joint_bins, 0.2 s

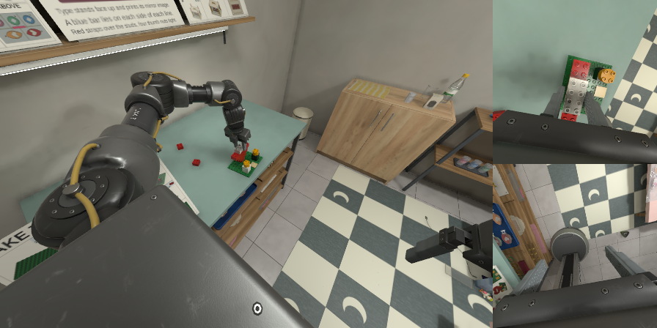R joints 125 30 -86 139 -78 35 -156, 347 -153 349, 0 0 -100, 0 -100 0, 110. L joints 92 57 -103 89 -70 -8 -48, 567 489 103, 21 3 -98, 19 -98 1, 39. Torso joints 750. Base. Head 40 47. Camera 112 76 646, 52 43 -74, 64 -77 1

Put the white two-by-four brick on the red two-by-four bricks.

128 128 128 127 128 128 128 255 128 128 128 127 128 128 128 100 128 128 128 128 128 128
